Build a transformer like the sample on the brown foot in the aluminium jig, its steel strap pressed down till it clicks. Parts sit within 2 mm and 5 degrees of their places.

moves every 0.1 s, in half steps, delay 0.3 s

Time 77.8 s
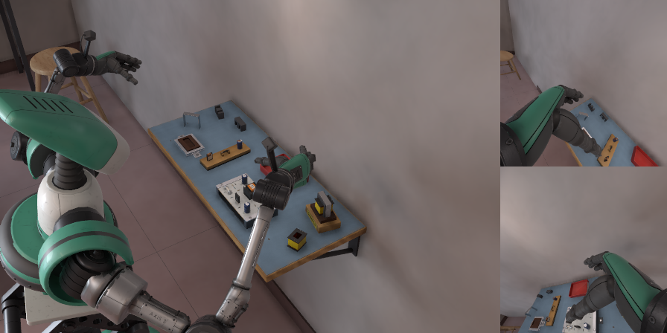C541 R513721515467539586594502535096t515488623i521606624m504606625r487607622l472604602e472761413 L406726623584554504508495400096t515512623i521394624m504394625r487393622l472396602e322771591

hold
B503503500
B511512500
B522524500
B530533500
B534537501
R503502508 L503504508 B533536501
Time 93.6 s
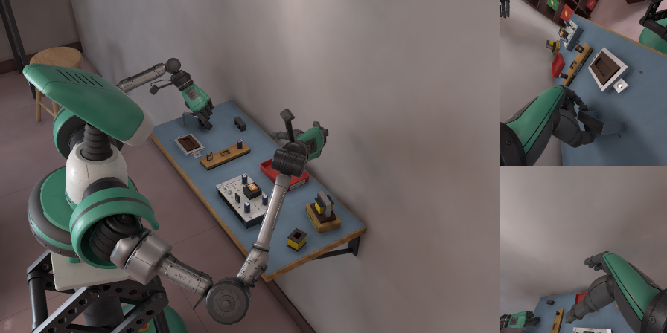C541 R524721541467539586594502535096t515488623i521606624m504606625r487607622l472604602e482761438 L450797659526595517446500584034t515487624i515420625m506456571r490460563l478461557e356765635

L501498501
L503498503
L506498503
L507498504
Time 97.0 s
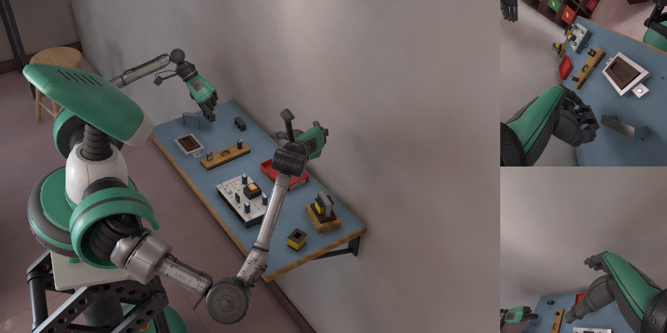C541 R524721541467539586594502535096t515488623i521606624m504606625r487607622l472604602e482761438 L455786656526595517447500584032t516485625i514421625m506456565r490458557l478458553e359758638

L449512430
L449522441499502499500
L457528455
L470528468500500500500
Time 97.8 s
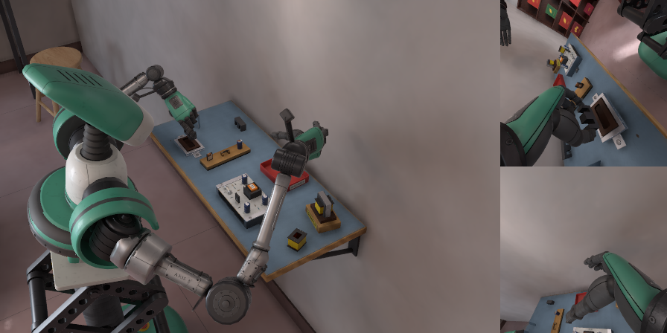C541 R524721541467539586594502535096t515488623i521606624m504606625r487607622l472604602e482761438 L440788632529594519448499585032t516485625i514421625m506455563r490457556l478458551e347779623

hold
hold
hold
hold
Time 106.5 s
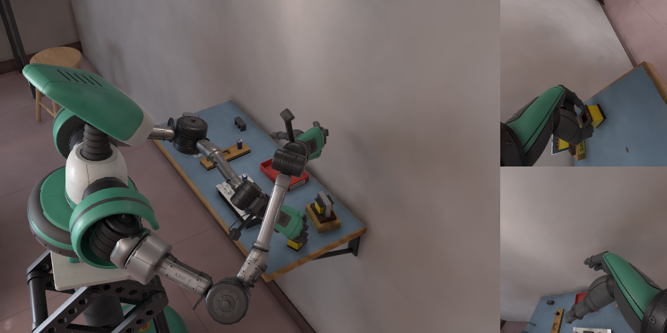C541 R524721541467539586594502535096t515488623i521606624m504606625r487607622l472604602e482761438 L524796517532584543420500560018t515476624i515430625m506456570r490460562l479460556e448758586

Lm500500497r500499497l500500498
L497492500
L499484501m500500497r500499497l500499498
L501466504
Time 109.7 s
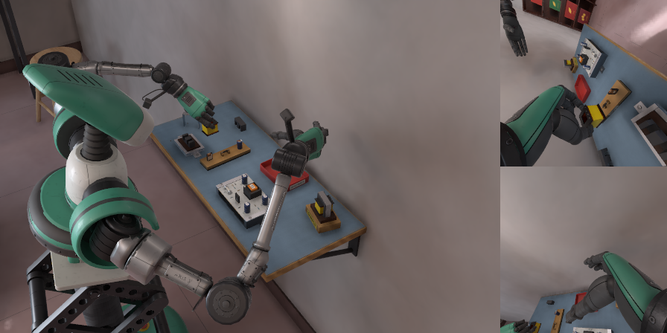C541 R524720541467539586594502535096t515488623i521606624m504606625r487607622l472604602e482761438 L454773624546584530445500584019t515476624i514430625m506455563r490458556l478459551e337729630

L448528516
L470524507500502500500
L487518504t499482495i503519495r499499500
hold
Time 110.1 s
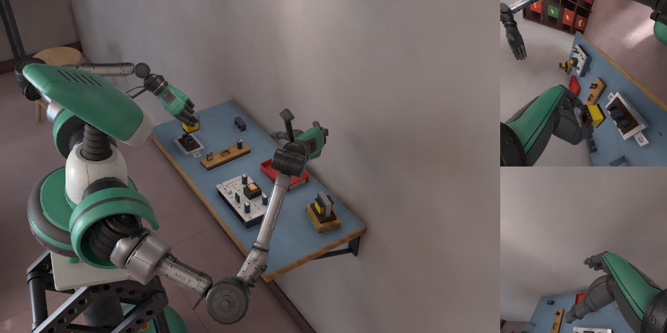C541 R524721541467539586594502535096t515488623i521606624m504606625r487607622l472604602e482761438 L440777630547584529448500585018t515476624i514430625m506455563r490458556l478459551e328728621

L500502500
hold
hold
hold
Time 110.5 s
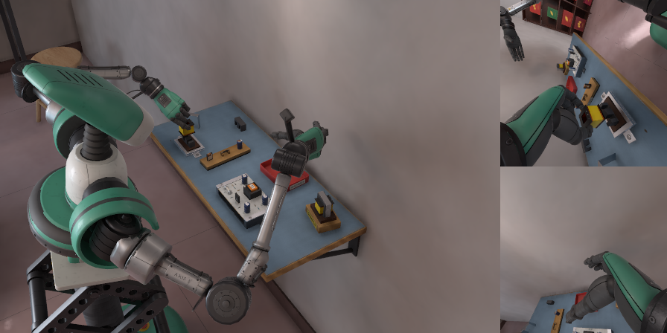C541 R524721541467539586594502535096t515488623i521606624m504606625r487607622l472604602e482761438 L438781631547584528448500586018t513476624i515430625m506455563r489457556l478459551e325728619

hold
Lt502482495
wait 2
L500504500500498500500
L501510499
L501516496497496500500
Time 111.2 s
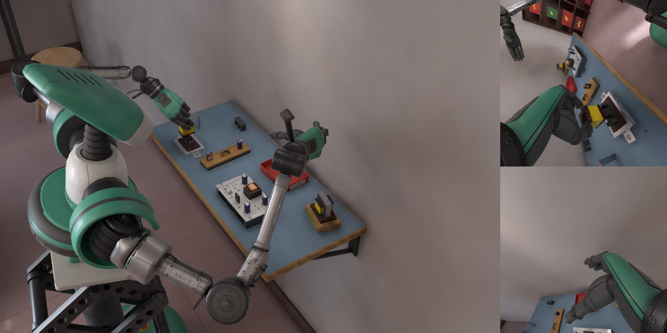C541 R524721541467539586594502535096t515488623i521606624m504606625r487607622l472604602e482761438 L438781631547584528448500586018t513476624i515430625m506455563r489457556l478459551e325728619

L501518496497494500500
L500518497
L500516497
L501514499
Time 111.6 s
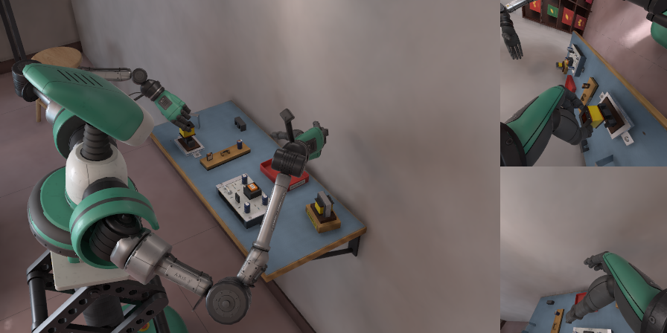C541 R524721541467539586594502535096t515488623i521606624m504606625r487607622l472604602e482761438 L438784630546584529446501584018t513476624i515430625m506455563r489457556l478459551e326728619

L500516500
L499518501
L497520500t503482495
L499518499
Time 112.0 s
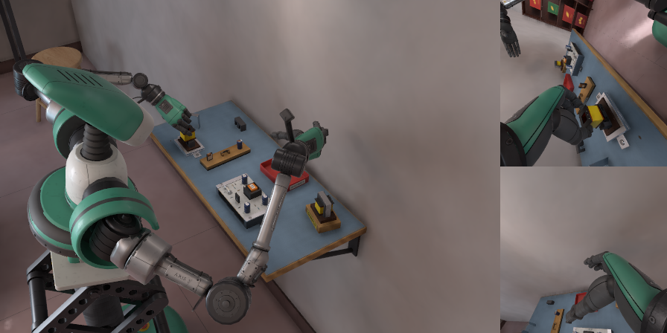C541 R524721541467539586594502535096t515488623i521606624m504606625r487607622l472604602e482761438 L438787630546584529445501584018t513476624i515430625m506455563r489457556l478459551e326728620

L500512500
L500506500
hold
hold
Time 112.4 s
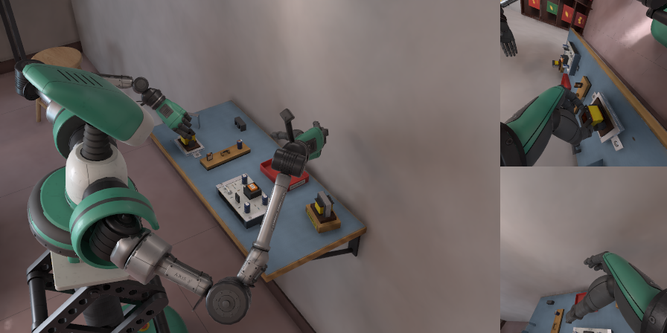C541 R524721541467539586594502535096t515488623i521606624m504606625r487607622l472604602e482761438 L438791630546584529445501584018t514476624i515430625m506455563r489457556l478459551e327728620

hold
hold
Lt501491498i501509498
L500500500t501500500i500501500
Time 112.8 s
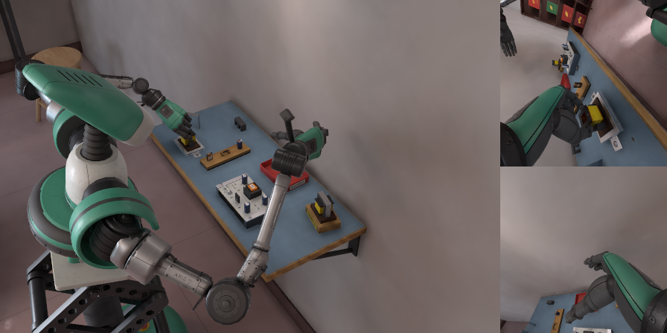C541 R524721541467539586594502535096t515488623i521606624m504606625r487607622l472604602e482761438 L438791630546584529445501584018t514476624i514430625m506455563r489457556l478459551e327728620

Lt500501500i500499500
Lt500501500i500499500
Lt500502500i500498500
Lt500502500i500498500
Lt500503500i500497500
L500498500t501503500m500501504r500501502l500501501
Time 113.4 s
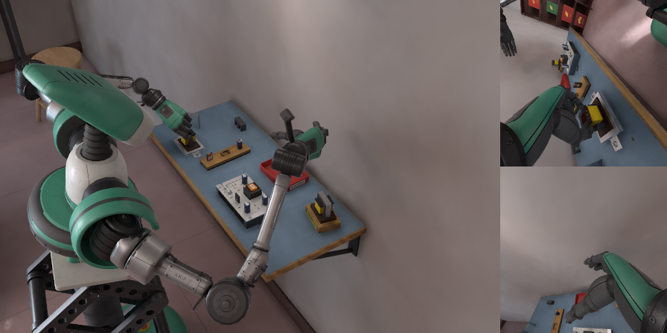C541 R524721541467539586594502535096t515488623i521606624m504606625r487607622l472604602e482761438 L438791630546584529445501584023t513479624i514427625m506455563r489457556l478459551e327728621

L499490499m500501506r500500504l501502505
L500480500i501499500m500500506r500501505l500501504
L513470507m500500506r500501503l501501506
L526464517t501503501i501497501m500500506r501503504
L550472535499502501500t501508501i500492501l501501504
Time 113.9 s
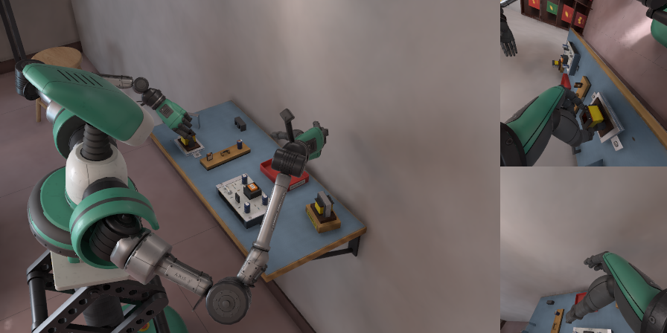C541 R524721541467539586594502535096t515488623i521606624m504606625r487607622l472604602e482761438 L438790630546584529445501584026t514482624i514425625m506457567r490458559l478460553e327728620

L571482550500504503500t501513500i500487500r500501503
L590492560500506503500t500511500
L597496564500506503500r500499502
L595494566500504503500
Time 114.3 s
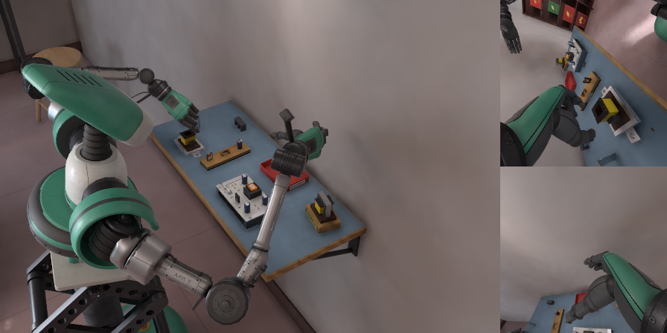C541 R523720541467539586594502535096t515488623i521606624m504606625r487607622l472604602e482761438 L445784635546584528446501584034t515487625i515419626m506456574r490461564l479461559e330729624

L594492564501504501500
L588496562501504501500
L580506556501504501500
L561516543501504501500
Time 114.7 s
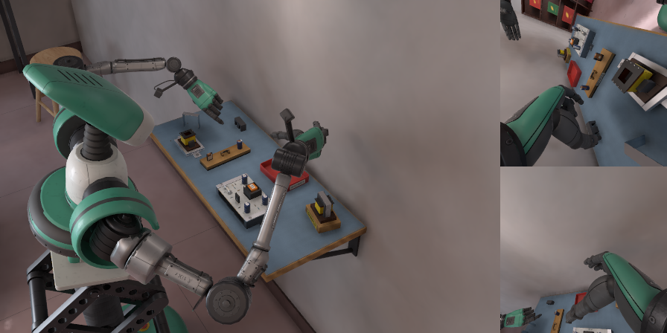C541 R524721541467539586594502535096t515488623i521606624m504606625r487607622l472604602e482761438 L465783648545586525449501586048t515496624i515411625m506456574r490460566l479461559e350735638

L540522528
L519520515
L506514506
hold
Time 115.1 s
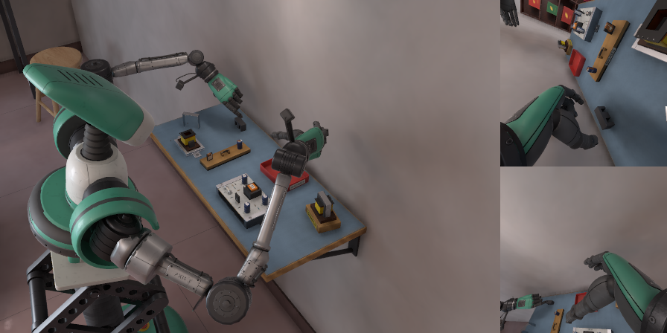C541 R524721541467539586594502535096t515488623i521606624m504606625r487607622l472604602e482761438 L480785659545586524453500588048t515496624i515411625m506456574r490460566l479461559e372742643

hold
hold
hold
hold
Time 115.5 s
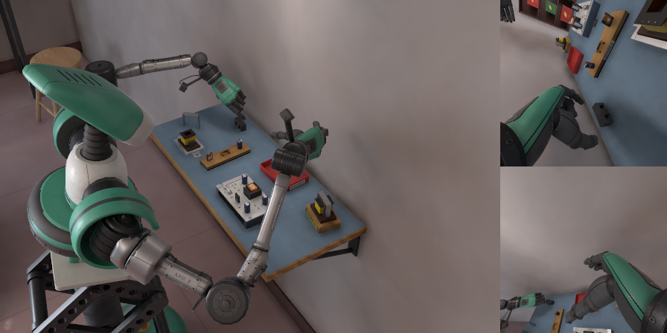C541 R524721541467539586594502535096t515488623i521606624m504606625r487607622l472604602e482761438 L481787659545586524452500588048t515496624i515411625m506456574r490460566l479461559e373743643

L501508499
L503518497
L503532497500502500500
L503538497t500498500i500504500
L503540497t500492500i500509500
L501534499t500489500i500513500
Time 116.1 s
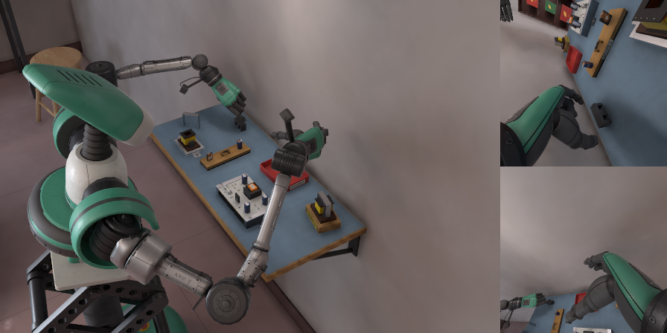C541 R524721541467539586594502535096t515488623i521606624m504606625r487607622l472604602e482761438 L482791659545586524453500588048t515496624i515411625m506456574r490460566l479461559e373743643

L500524500t500489500i500512500
L499512501t500490500i500499500
Lt501497500i501504500
Lt502490499i502512499m500500497r500500497l500499498
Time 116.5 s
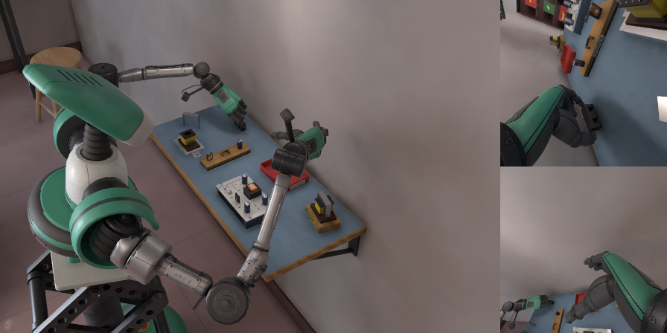C541 R524721541467539586594502535096t515488623i521606624m504606625r487607622l472604602e482761438 L482797659545586524453500588035t515488625i515420625m506456574r490460566l479461559e374745643

L500498500t502485498i502522497l501500497
Lt502483497i502521496m500500497r500500497l501500497
L500500500t501479496i502522495m500500497r500500497l501500497
Lm500500497
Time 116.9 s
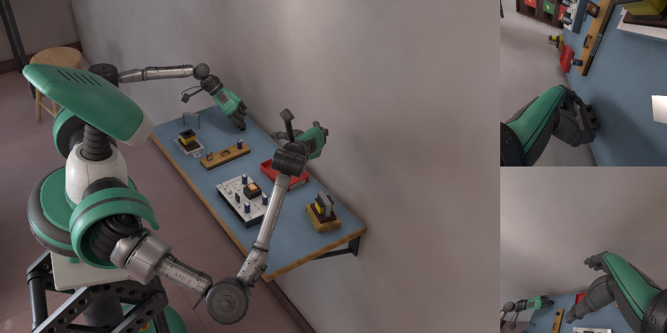C541 R524721541467539586594502535096t515488623i521606624m504606625r487607622l472604602e482761438 L482798659545586524453500588033t515486625i515421626m506456572r490460564l479461558e374745643

Li502521496m500500497r500500497l500500498
Lm500500497r499500497l500500498
L500498500
L500494500m500500497r500499497l500499498
L499486499
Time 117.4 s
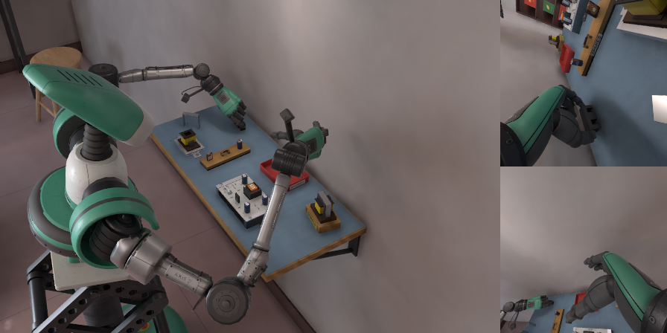C541 R524721541467539586594502535096t515488623i521606624m504606625r487607622l472604602e482761438 L482798659545586524453500588032t515487624i515423625m506456568r491460560l479461554e374745643

L496468496
L491448494m500499498r499499499l500499499
L482428487
L467420476500498500500
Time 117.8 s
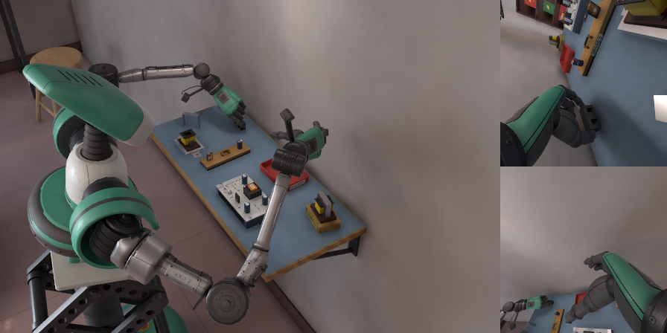C541 R524721541467539586594502535096t515488623i521606624m504606625r487607622l472604602e482761438 L482796659545586524453500588032t515487624i515423625m506456565r490459557l479460552e373745643

L450428465r500498499l500499499
L435442455500498500500
L420464447499498499500
L412482441499496499500e402472465
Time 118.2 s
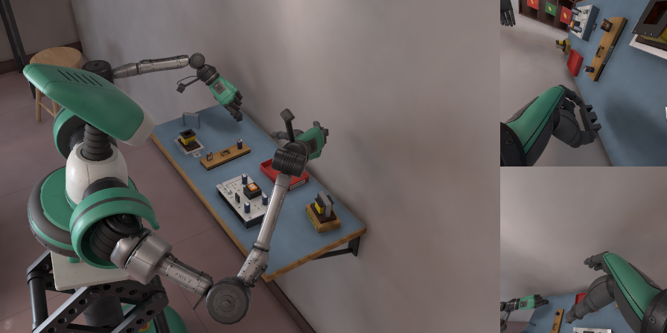C541 R524721541467539586594502535096t515488623i521606624m504606625r487607622l472604602e482761438 L478785656545586525453500588033t515487624i515423625m506455563r490458557l478459551e369741643

L408492437
L408492437499498499500
L410496440500498500500
L419502445
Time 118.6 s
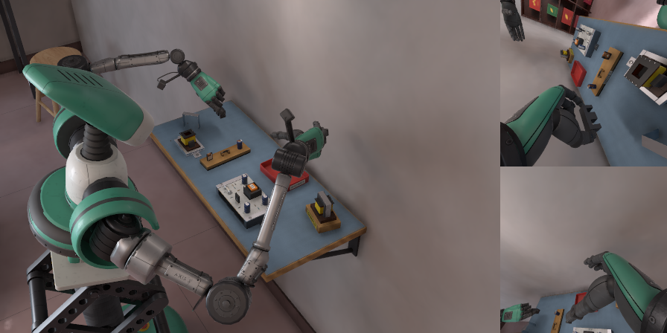C541 R524721541467539586594502535096t515488623i521606624m504606625r487607622l472604602e482761438 L463776646545586526451499587033t515487624i515423625m506455563r490457556l478458551e351735638

L436512457497498500500
L456520471497498500500
L479518485
L491514494
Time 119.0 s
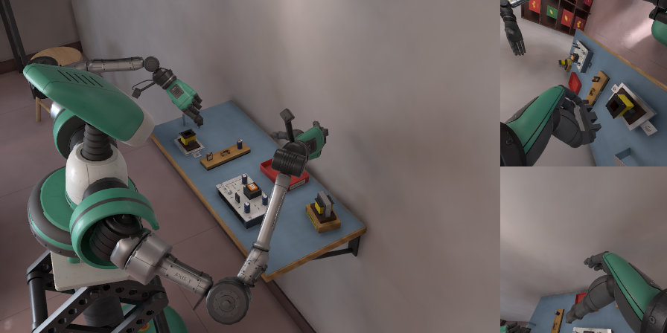C541 R523720541467539586594502535096t515488623i521606624m504606625r487607622l472604602e482761438 L443776633545585527449499586033t515487624i515423625m506455563r490457556l478458551e330729623

hold
hold
hold
hold
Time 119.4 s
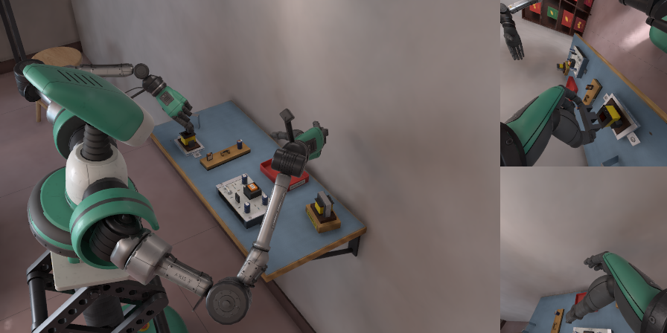C541 R524721541467539586594502535096t515488623i521606624m504606625r487607622l472604602e482761438 L439779630545585527448500586033t515487624i515423625m506455563r490457556l478458551e327729621

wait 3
L497504500
L496510499500498500500
L494514500501496499500
L494516500501496499500
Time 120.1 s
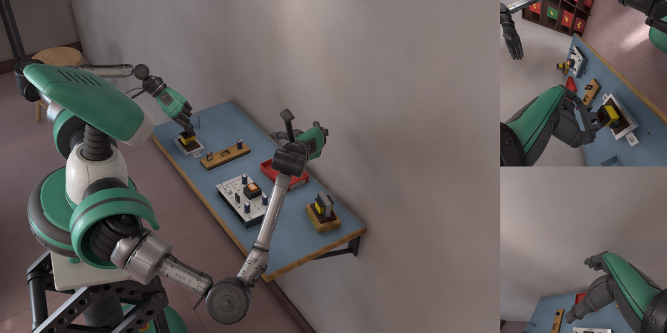C541 R524721541467539586594502535096t515488623i521606624m504606625r487607622l472604602e482761438 L439780630544585527448500586033t515487624i515423625m506455563r490457556l478458551e327729621

L497516500
L500512500
L504508501
L504506501
